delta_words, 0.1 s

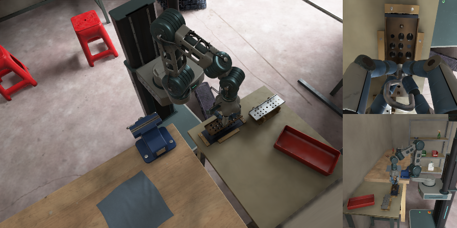R 153 898 518, 0 100 0, 20 0 98, 20, tips 0 -20 156, 19 0 157, 0 19 157, -19 0 157. Base. Camera 1874, -8 85 52, 100 10 0

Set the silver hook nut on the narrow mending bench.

R right 0 cw 28 open 2t500500501i502500500m500502501r498500500
